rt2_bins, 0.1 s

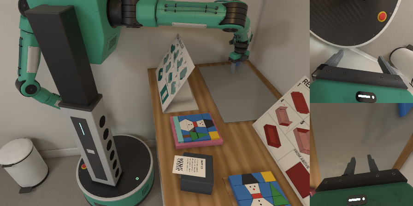R 383 -747 930, -1 1 -100, 67 -74 -1, 38. L 85 241 467, -1 0 -100, -64 76 0, 110. Base. Camera -789 -597 1593, 74 23 -63, 27 -96 -5

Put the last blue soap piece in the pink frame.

0 149 124 128 129 128 165 168 128 128 128 128 128 128 0 128 128 128
